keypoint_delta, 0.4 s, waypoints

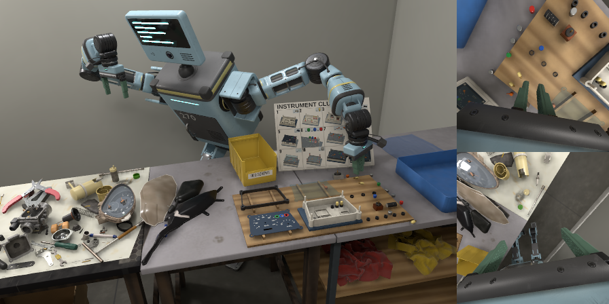R -505 417 1420, 0 100 0, -81 0 59, 110. L 447 692 1134, 12 99 4, -79 12 -59, 18. Base. Camera 792, -3 46 89, 100 7 0

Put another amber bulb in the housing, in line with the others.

R500500500 L544509532481498483454506506 B500500500
